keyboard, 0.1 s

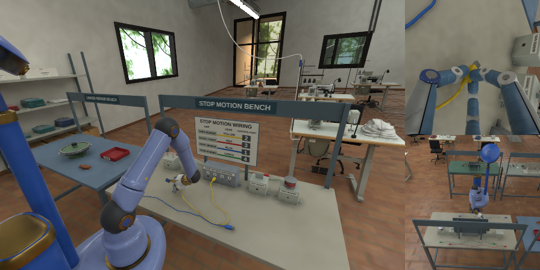R -196 691 910, -50 65 57, 42 -39 82, 7, tips 0 -15 145, 3 2 140, -13 9 145. Base. Camera 1604, -2 37 93, 100 5 0

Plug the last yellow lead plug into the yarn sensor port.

> a5 r6 w5 i1 e3 j1 x7
